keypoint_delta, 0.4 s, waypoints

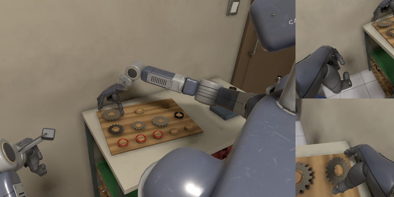R -148 554 836, 0 100 0, -95 0 32, 96, tips 15 -9 124, 24 103 125, 7 102 125, -10 40 66, -21 39 60. L -286 492 446, 21 94 26, 54 11 -84, 11, tips 17 -28 107, 18 -65 108, 6 -44 74, -10 -40 66, -21 -39 60. Base. Camera 1405, 2 51 86, 100 -4 0

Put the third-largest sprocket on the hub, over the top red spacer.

R501524501499500499500499501t500500500i500500500m500500501r500499500l500500500 L500500500502501496497500504t500500500i500500500m500500500r500500500l500500500 B500500500
